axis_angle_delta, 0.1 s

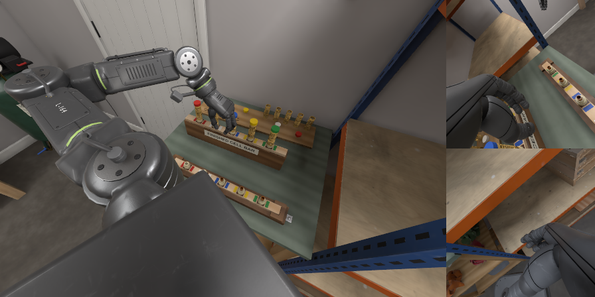R 263 -329 105, -14 87 -48, 76 -21 -62, 81, tips 13 -10 103, 18 89 104, 3 90 105, -11 90 102, -24 88 86. L 310 359 213, 0 0 -100, -48 88 0, 20, tips 13 -23 104, 20 -56 106, 6 -56 105, -8 -34 56, -18 -33 50. Base. Head 53 53. Camera 95 60 593, 36 49 -80, 80 -60 0

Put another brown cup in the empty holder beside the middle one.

right position: 0.0 0.0 0.0
left position: 4.0 5.3 2.4; rotation: 0.00 0.00 1.00 12.0; gripper: 2.0; thumb: 0.0 0.0 0.0; index: 0.0 0.0 0.0; middle: 0.0 0.0 0.0; ring: 0.0 0.0 -0.1; little: 0.0 0.0 0.0
base: 0.0 0.0 0.0
